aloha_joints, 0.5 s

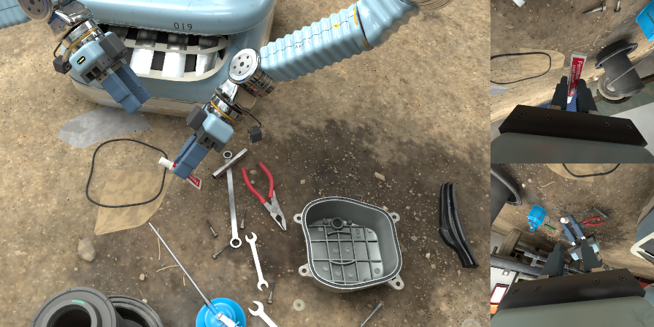R joints 58 108 69 143 41 -67 170, 381 46 221, 35 68 -65, -90 5 -43, 34. L joints 58 71 30 134 156 39 66, 445 132 118, 65 -51 -57, 76 39 52, 20. Torso joints 21. Camera 880 337 844, -54 -10 -84, -18 98 0
[1.013, 1.231, 0.520, 2.343, 2.715, 0.674, 1.144, 0.21, 1.018, 1.889, 1.203, 2.503, 0.719, -1.176, 2.974, 0.36, 0.021]

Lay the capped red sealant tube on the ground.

[0.228, 1.036, -0.013, 2.284, 2.878, 0.730, 1.853, 0.19, 1.017, 1.888, 1.206, 2.503, 0.724, -1.177, 2.974, 0.36, 0.021]
